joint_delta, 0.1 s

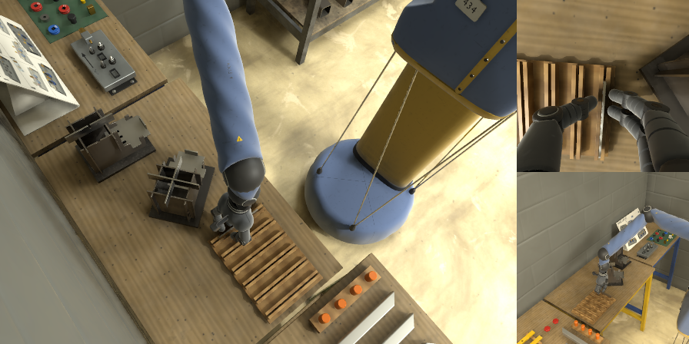R joints 90 29 -118 95 -60 -10 -108, 800 -149 47, 13 -2 -99, -11 -99 0, 18, tips 0 -21 176, 15 19 178, -15 19 178. Torso joints 866. Base. Camera 1037 78 1187, -34 -24 -91, -70 71 8

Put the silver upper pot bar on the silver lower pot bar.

R500500500500500500500498t500502500i500497500m500498500
